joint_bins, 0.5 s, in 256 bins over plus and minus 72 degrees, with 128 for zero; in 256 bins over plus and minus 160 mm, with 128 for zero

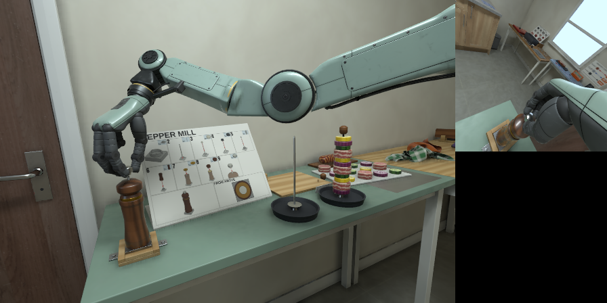R joints -1 67 46 37 -100 -65, 807 136 210, 0 0 -100, 23 97 0, 13, tips 19 40 148, 32 71 149, 9 73 150, -13 51 67. Torso joints 589. Base. Camera 404 488 325, 40 -90 -19, -92 -39 -6

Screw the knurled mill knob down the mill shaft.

128 129 128 128 127 128 0 128 121 132 128 131 129 128 132 130 128 128 128 128 128 128 128
